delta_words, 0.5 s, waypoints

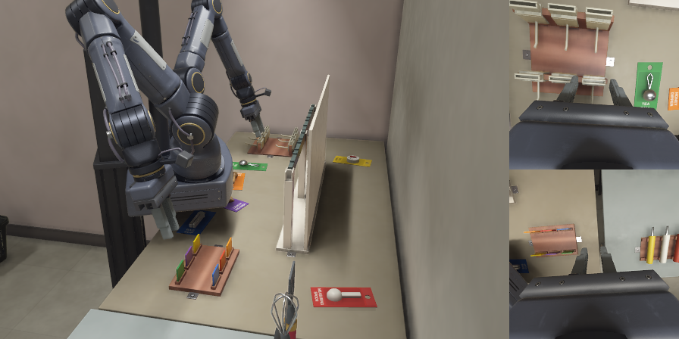R -176 493 830, 25 97 -6, -21 0 -98, 24. L 19 626 1833, 33 94 -7, -22 0 -98, 59. Base. Camera 717, 0 40 92, 100 0 0

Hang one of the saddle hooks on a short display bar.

R right 0 L left 1 down 19 away 1 ccw 1 close 29 B500500500
